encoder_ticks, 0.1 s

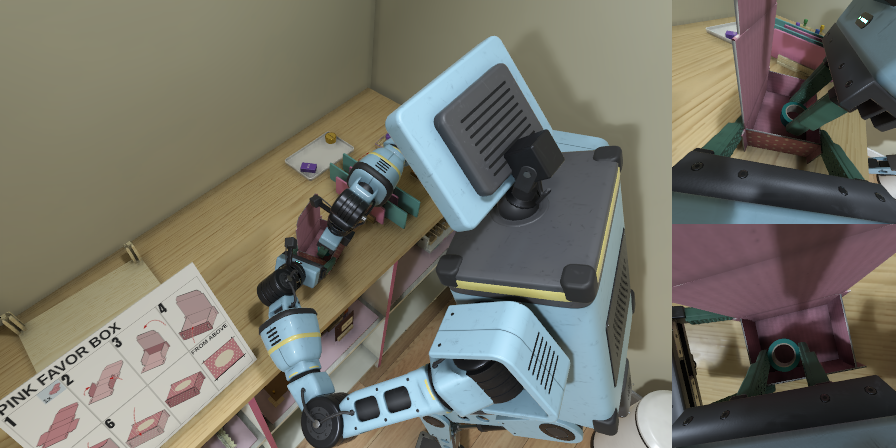R joints 109 13 -91 97 -118 86 83, 523 8 870, 34 1 -94, 4 -100 0, 40. L joints 71 32 -49 91 -82 60 -54, 537 43 864, 4 -87 -50, -100 -5 1, 92. Torso joints 397. Base. Camera 144 627 1867, 31 -55 -78, -88 -47 -1
3289,2195,1015,3151,704,3024,2993,40,2861,2409,1493,3085,1114,2729,1430,92,397,0,0,2048

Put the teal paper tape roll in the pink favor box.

3265,2191,998,3143,677,3005,2998,31,2861,2409,1492,3084,1114,2730,1431,83,397,0,0,2048
